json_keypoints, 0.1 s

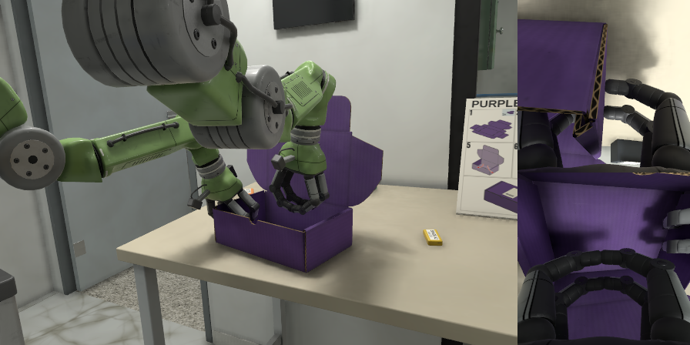R 501 -38 81, 3 19 -98, 1 98 19, 0, tips 18 -7 129, 18 3 129, -18 5 129, -18 -5 129. L 493 116 24, 38 -7 -92, 8 100 -4, 8, tips 18 7 126, 18 -17 127, -18 -16 128, -18 7 126. Base. Camera -179 -495 352, 76 61 -22, 62 -78 -6
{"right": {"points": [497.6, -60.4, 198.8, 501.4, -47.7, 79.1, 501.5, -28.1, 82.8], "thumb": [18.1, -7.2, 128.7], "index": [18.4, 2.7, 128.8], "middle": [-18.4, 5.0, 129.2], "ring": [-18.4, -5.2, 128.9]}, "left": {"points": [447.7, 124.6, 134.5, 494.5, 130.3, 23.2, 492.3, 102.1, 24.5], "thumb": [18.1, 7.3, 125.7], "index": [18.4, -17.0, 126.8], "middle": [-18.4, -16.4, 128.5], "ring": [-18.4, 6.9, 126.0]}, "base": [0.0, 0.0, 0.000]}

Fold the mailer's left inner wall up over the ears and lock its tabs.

{"right": {"points": [492.7, -72.4, 215.2, 500.3, -43.7, 98.5, 499.9, -24.8, 104.9], "thumb": [18.1, -7.2, 127.7], "index": [18.4, -0.3, 126.8], "middle": [-18.4, 1.0, 126.2], "ring": [-18.4, -1.2, 126.9]}, "left": {"points": [444.6, 126.0, 136.7, 491.2, 127.3, 25.7, 489.6, 107.4, 26.6], "thumb": [18.1, 8.3, 126.7], "index": [18.4, -13.0, 125.8], "middle": [-18.4, -4.4, 121.5], "ring": [-18.4, -1.1, 123.0]}, "base": [0.1, -0.1, 0.000]}
